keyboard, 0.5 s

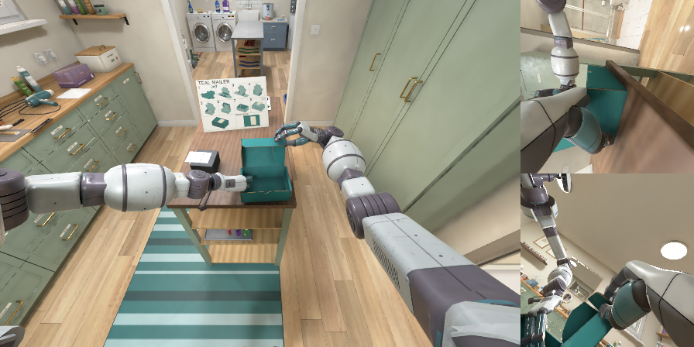R 83 493 652, -93 37 -7, -36 -92 -15, 3, tips 26 52 150, 30 78 154, 5 73 154. L -91 670 576, 10 66 75, -99 9 6, 4, tips 20 -49 152, 29 -73 154, 6 -74 154. Base. Head 0 47. Camera 1546, 0 73 68, 100 0 0

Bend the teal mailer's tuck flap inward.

R> a2 f7 w29 k17 e7 l1 z8 thumb -1 -6 1 index 0 3 0 middle -1 5 0 L> x4
